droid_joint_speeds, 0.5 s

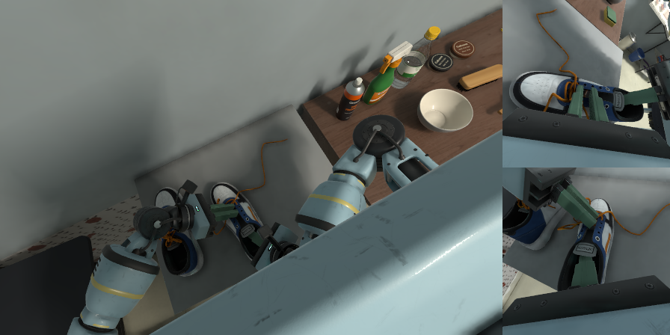R joints 94 22 -100 136 -158 95 93, 379 -7 93, 65 25 -72, 35 -94 0, 0. L joints 93 31 -84 89 -61 59 -40, 470 2 94, -27 -72 -64, -94 3 35, 13. Torso joints 440. Base. Camera 307 -37 744, 33 -11 -94, -59 -80 -11

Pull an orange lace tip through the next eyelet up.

[0.00, 0.00, 0.00, 0.00, 0.00, 0.00, 0.00, 1.00, -0.01, -0.01, 0.00, 0.00, -0.01, 0.00, 0.00, 0.88, 0.000, 0.000, 0.000, 0.000]
